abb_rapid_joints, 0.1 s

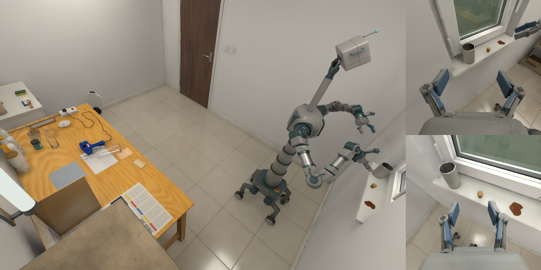R joints 61 41 -34 131 -124 88 39, 490 -120 1255, 71 42 -57, 49 -87 -4, 62. L joints 36 74 -5 143 -101 56 26, 411 208 1300, 74 -56 -37, -62 -79 -4, 96. Torso joints 455. Base. Camera 155 -1536 2193, -45 58 -68, 73 68 9
T_ROB_R: MoveAbsJ [61.2,41.1,-34.4,131.3,-123.6,88.2,38.6], vmax, fine, tool0;
T_ROB_R: g_MoveTo 61.8;
T_ROB_L: MoveAbsJ [35.9,74.5,-5.3,143.4,-101.5,56.4,25.6], vmax, fine, tool0;
T_ROB_L: g_MoveTo 96.0;
Set_torso [454.7];
Set_base [0.0,0.0,0.0];

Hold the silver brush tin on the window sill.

T_ROB_R: MoveAbsJ [60.4,39.0,-39.6,128.4,-130.6,90.7,41.0], vmax, fine, tool0;
T_ROB_L: MoveAbsJ [45.6,63.0,-19.9,142.7,-116.4,66.0,32.9], vmax, fine, tool0;
Set_torso [455.6];
Set_base [0.0,0.1,0.0];
